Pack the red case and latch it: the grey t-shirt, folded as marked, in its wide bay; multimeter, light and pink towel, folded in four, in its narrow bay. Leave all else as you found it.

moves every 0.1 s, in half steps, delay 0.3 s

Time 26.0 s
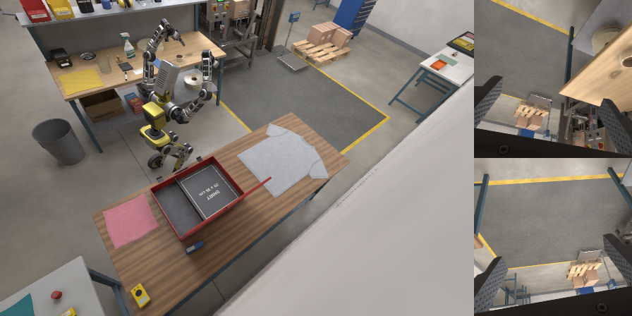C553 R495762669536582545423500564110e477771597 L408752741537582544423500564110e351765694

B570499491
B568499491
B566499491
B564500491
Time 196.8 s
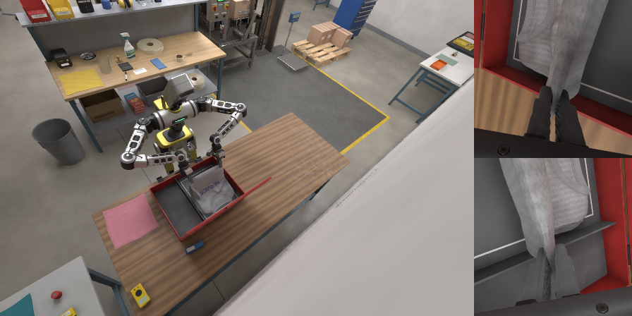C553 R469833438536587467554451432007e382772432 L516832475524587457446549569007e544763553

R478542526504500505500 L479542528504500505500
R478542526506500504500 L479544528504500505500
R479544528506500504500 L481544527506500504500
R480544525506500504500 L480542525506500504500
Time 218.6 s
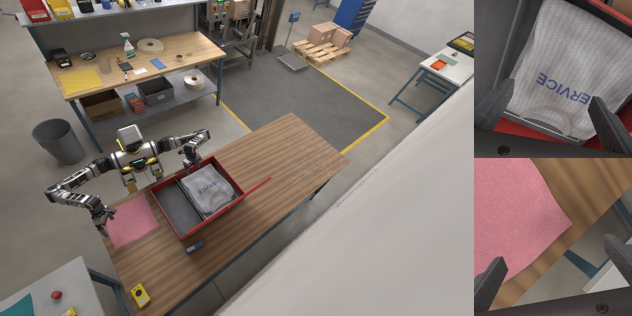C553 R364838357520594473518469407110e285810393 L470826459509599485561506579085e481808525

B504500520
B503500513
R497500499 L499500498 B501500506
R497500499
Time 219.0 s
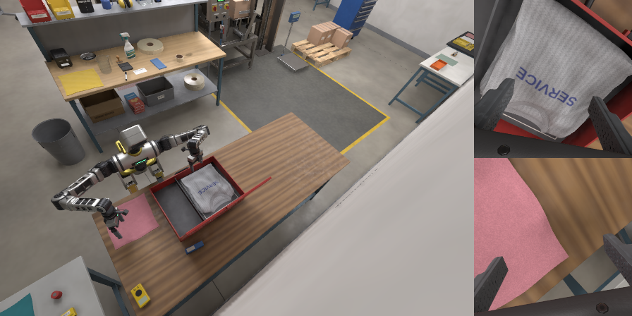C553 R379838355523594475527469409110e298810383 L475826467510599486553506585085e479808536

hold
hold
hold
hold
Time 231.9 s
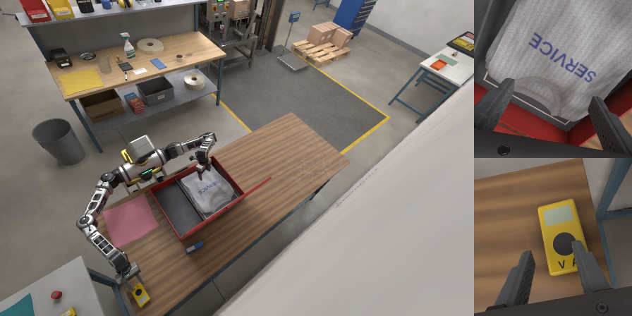C553 R414859285541579454425500434044e336823356 L490826450511599487551506586085e494808519

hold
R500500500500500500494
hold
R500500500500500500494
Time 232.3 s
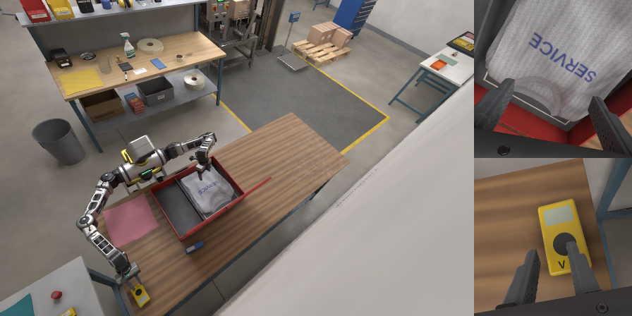C553 R414859285541579454425500434032e336823356 L491826450511599487551506586085e494808519

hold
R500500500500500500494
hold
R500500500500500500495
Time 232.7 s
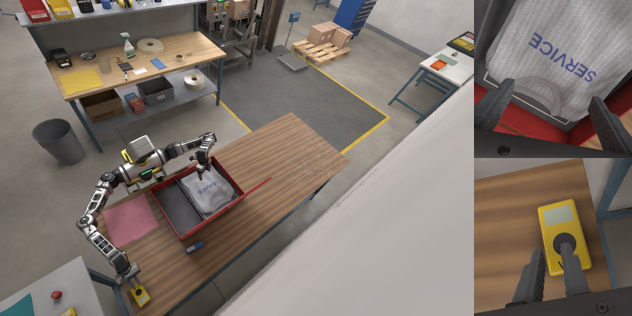C553 R414859285541579454425500434020e336823356 L491826450511599487551506586085e494808519

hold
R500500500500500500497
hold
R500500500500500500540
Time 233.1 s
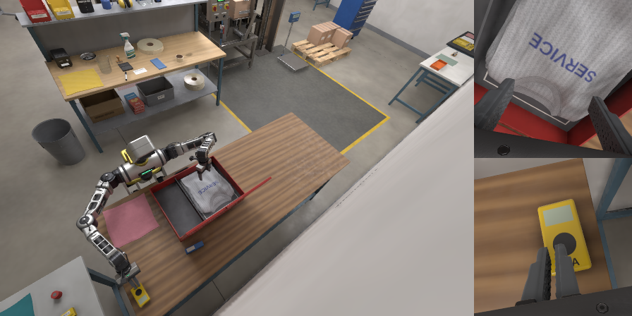C553 R414859285541579454425500434007e336823356 L491826450511599487551506586085e494808519

R499502496500500500540
R496502491501498502540
R497504488503498501540
R497506488502500499531
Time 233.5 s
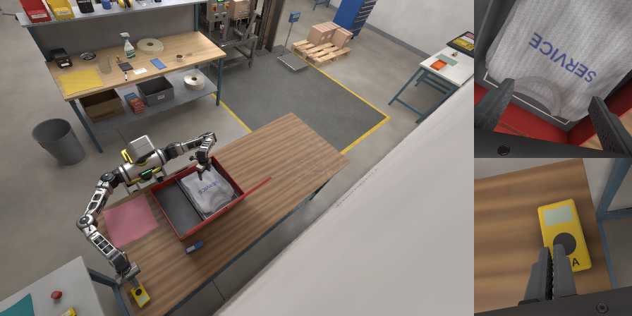C553 R414859285541579454425500434019e336823356 L491826450511599487551506586085e494808519

R500508489502500499500
R500508489501498502500
R503512490501500502500
R504516490
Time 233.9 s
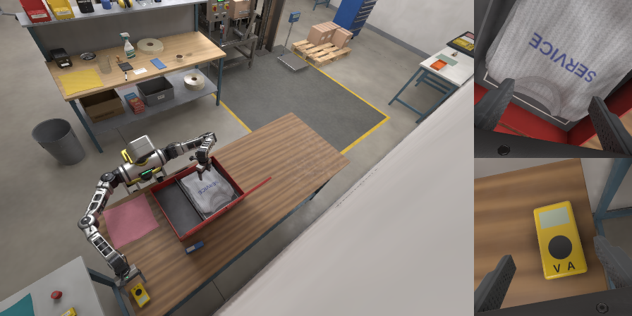C553 R413860283541579455426500433090e338823356 L491826450511599487551506586085e494808519

R504520490501500502500
R504524490
R507526491503500501500
R505526491
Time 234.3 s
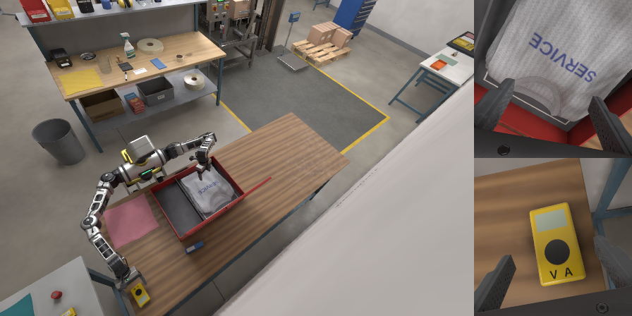C553 R414862281540580456426500433090e341824356 L490826450511599487551506586085e494808519

R504522494
R502520495
R503518497
R505518496
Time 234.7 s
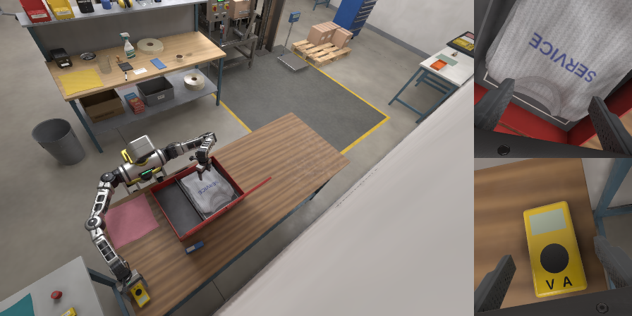C553 R415868278540581457426500433090e346827356 L491826450511599487551506586085e494808519

R503516497
R503516497
R501510497
hold
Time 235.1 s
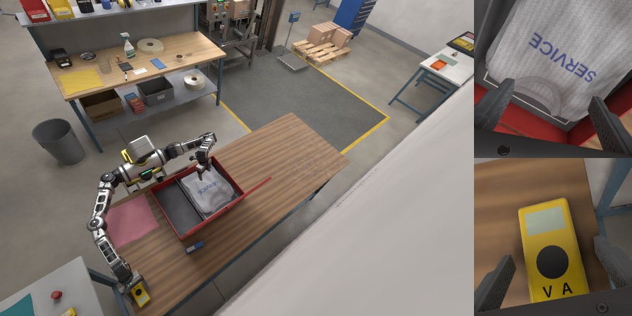C553 R416871277540581457426500433090e347829356 L491826450511599487551506586085e494808519

hold
R500500500500500500460
R500500500500500500460
R500500500500500500460
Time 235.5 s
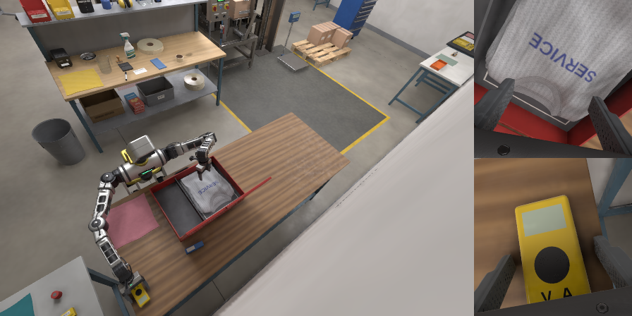C553 R416874277540581457426500433090e348830356 L491826450511599487551506586085e494808519

R500500500500500500460
R500500500500500500490
R500500500500500500490
R500500500500500500490
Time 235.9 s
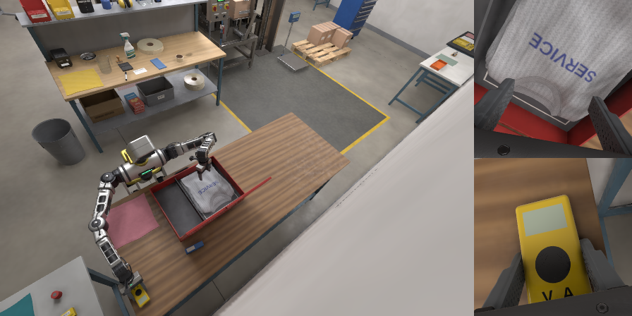C553 R416874277540581457426500433060e348830356 L491826450511599487551506586085e494808519

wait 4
R498496501
R498492501
R498488501
R500488500
R500490500
R499490503
R499488503
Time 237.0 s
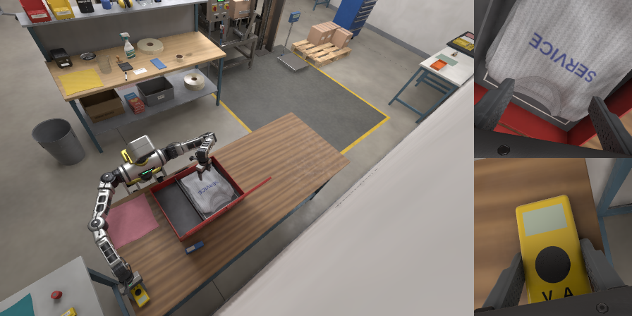C553 R416873277540581457426500433060e348830356 L491826450511599487551506586085e494808519

R498488501
R501490502
R501490502
hold
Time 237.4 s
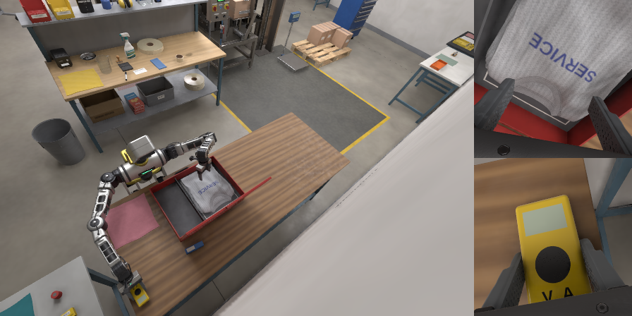C553 R416871277540581457426500433060e347829356 L491826450511599487551506586085e494808519

hold
hold
R498492505
R494484513498502501500
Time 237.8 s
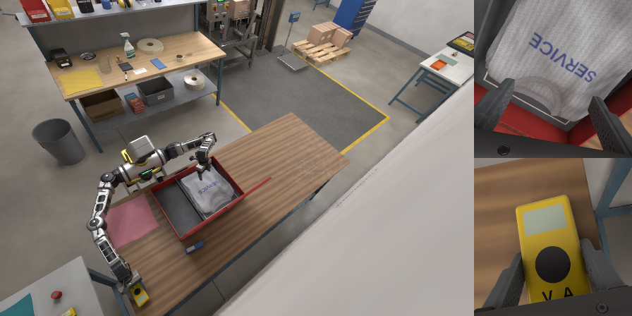C553 R416869277540581457426500433060e347828356 L491826450511599487551506586085e494808519

R494480517
R495480519
R496480523
R498480527
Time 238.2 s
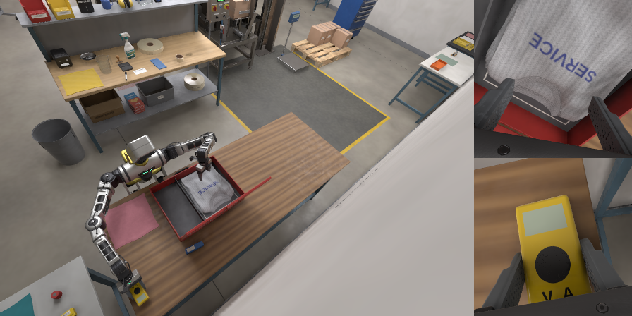C553 R415868279539581456426500433060e345827356 L491826450511599487551506586085e494808519

R499480529
R499478530500502500500
R497478536
R499476539
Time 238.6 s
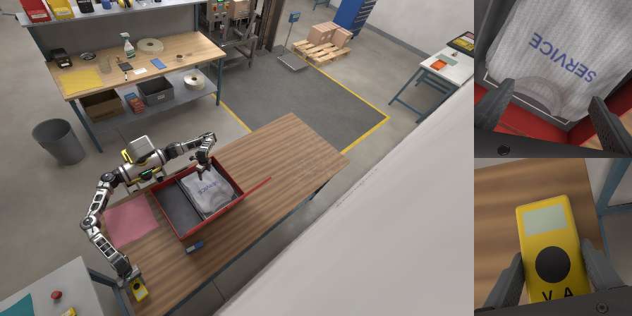C553 R414864283539581456425499433060e339824356 L491826450511599487551506586085e494808519

R499476546
R502474553
R502472559
R503472561502502499500
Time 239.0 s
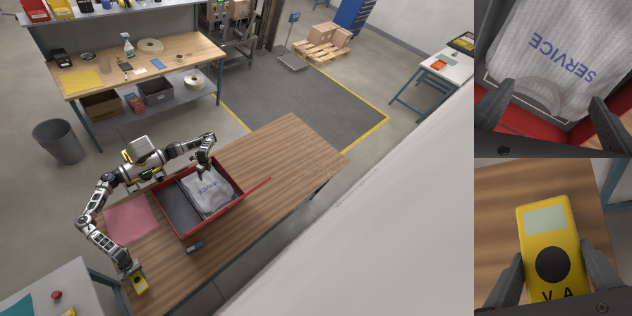C553 R414859291538581455425499434060e333822356 L491826450511599487551506586085e494808519

R505472565
R507474566
R509476565500500500500e491480506
R513478564
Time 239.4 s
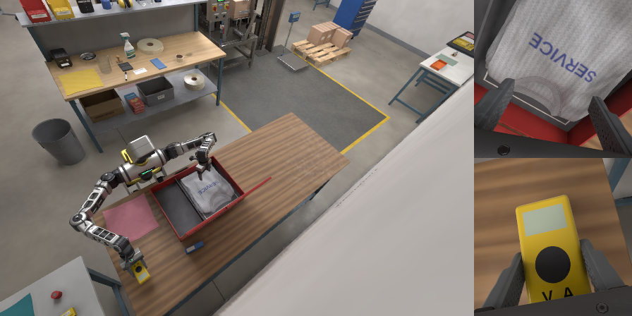C553 R414853304538581455424500435060e328819357 L491826450511599487551506586085e494808519

R516482562
R519486559
R524490555500500500500
R529494555500502500500
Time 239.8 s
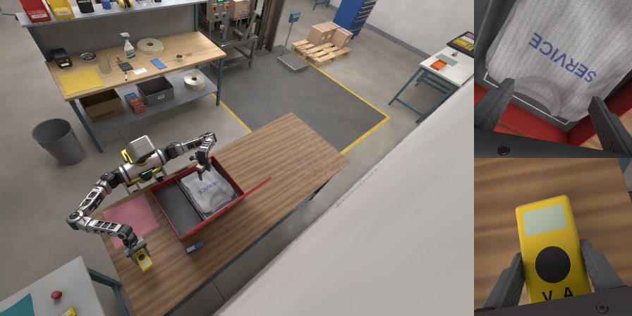C553 R416848319538581455424500435060e326815358 L491826450511599487551506586085e494808519

R531494556
R532494558500502500500
R535494559e538476504
R539494560e541476505
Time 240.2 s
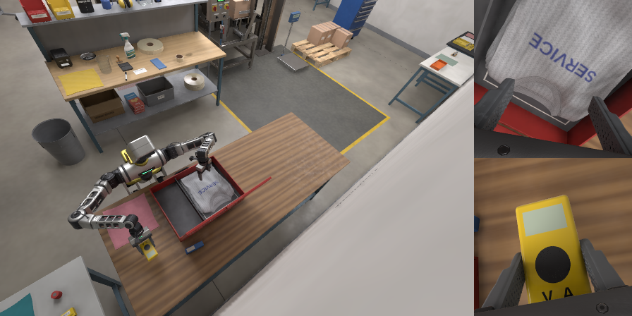C553 R421845331538581455423500436060e329813358 L491826450511599487551506586085e494808519

R541496559500502500500
R543496558
R544494556
R542496552500502500500
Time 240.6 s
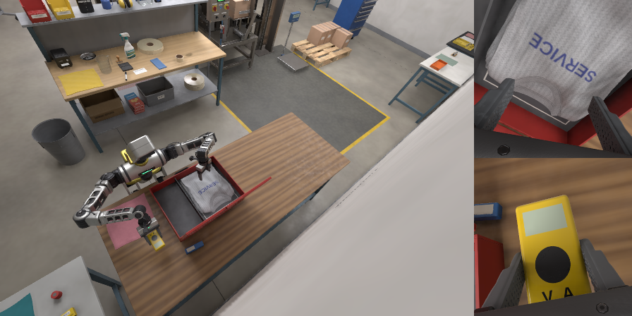C553 R429844344537581454423500437060e338809359 L491826450511599487551506586085e494808519

R545498547
R545498542
R546500540
R547502537
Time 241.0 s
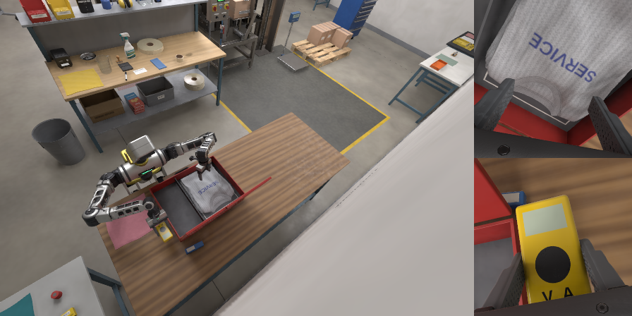C553 R439844357536581453422499438060e350805361 L491826450511599487551506586085e494808519

R548504539
R551504540
R550506538
R547508537
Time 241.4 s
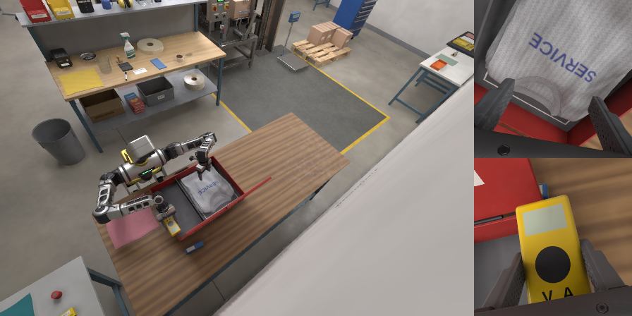C553 R449844366536581453421499438060e362804365 L491826450511599487551506586085e494808519

R541510533e543498526
R535512529e535498523
R526512522
R519514514
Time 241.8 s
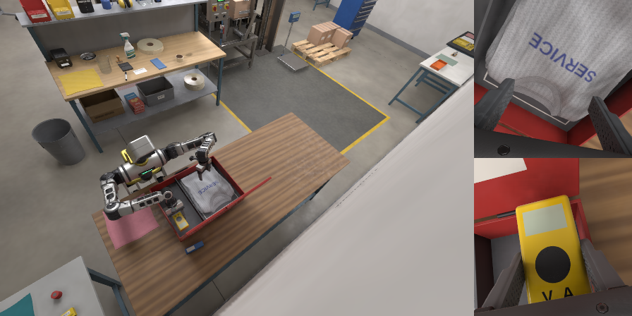C553 R460845374536581453421499438060e374804370 L491826450511599487551506586085e494808519

R512516508
R507518506
R505520502
R505526502
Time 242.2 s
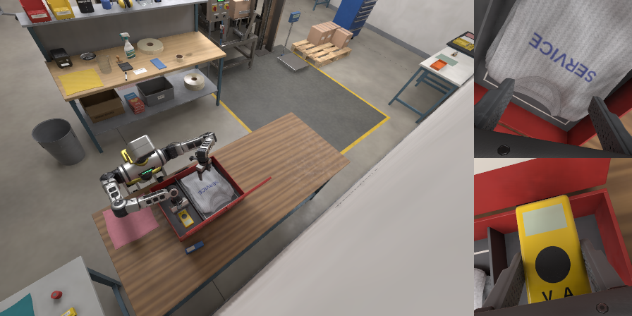C553 R466848379536581453421499438060e381805374 L491826450511599487551506586085e494808519

R504530500
R504534500
R504536500
R504540500
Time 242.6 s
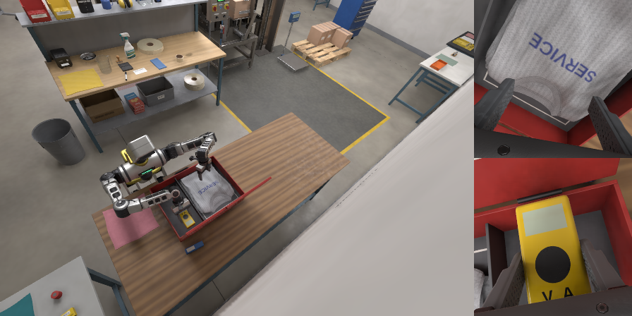C553 R468853380536581453421500438060e382807375 L491826450511599487551506586085e494808519

R504542499
R501540497
R501522497
R500508500
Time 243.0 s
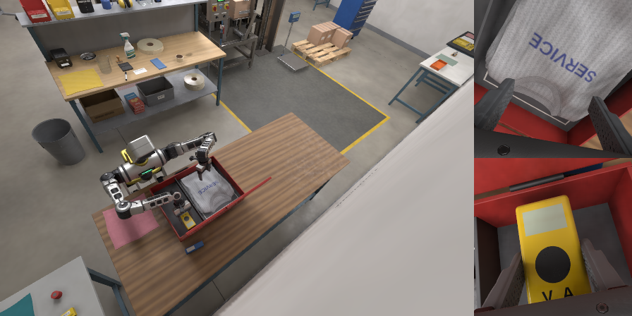C553 R469861380536581453421499438060e384811374 L491826450511599487551506586085e494808519

hold
hold
hold
R501502497
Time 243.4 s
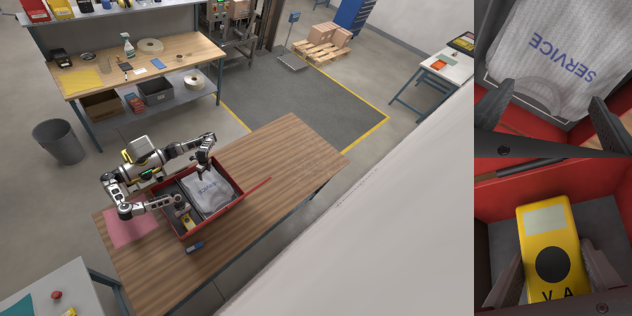C553 R469867379536581453422500438060e384814374 L491826450511599487551506586085e494808519

R502506495
R502510495
R503510497502500499500
R502510499
R502508499
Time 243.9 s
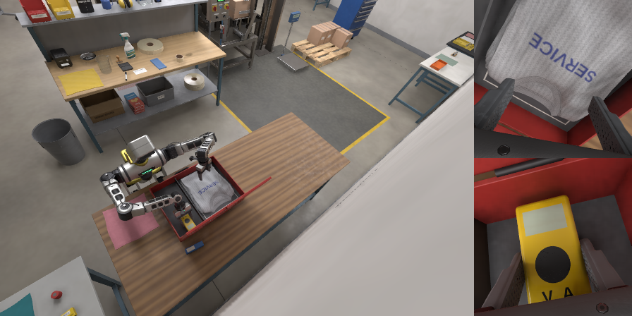C553 R469868379536581453422499438060e385815374 L491826450511599487551506586085e494808519

R500508500
R500510500
R500510500
R500508500
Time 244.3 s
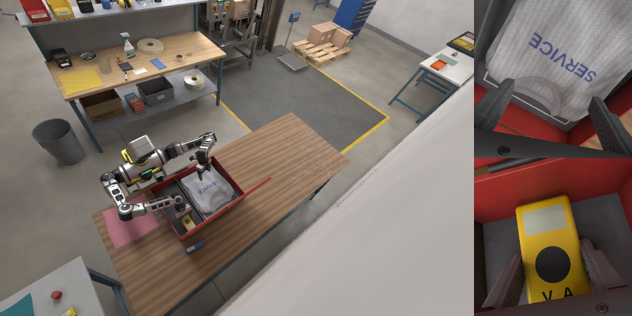C553 R470870378536581454422500438060e385816373 L491826450511599487551506586085e494808519

R498508501
R498508501
R498510501
R500500500
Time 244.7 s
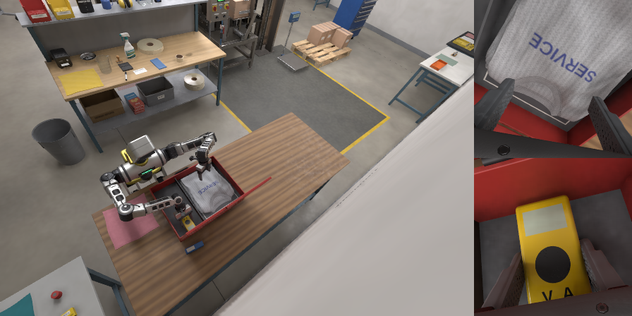C553 R470872378537581454421500438060e385817373 L491826450511599487551506586085e494808519

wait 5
R500500500500500500518
R498500501
R497494503
R495484504
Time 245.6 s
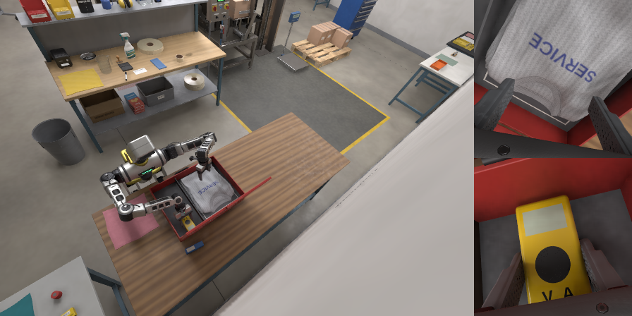C553 R470873378537581454422500438060e385817373 L491826450511599487551506586085e494808519

R493474509
R490466513
R491462515
R490460513
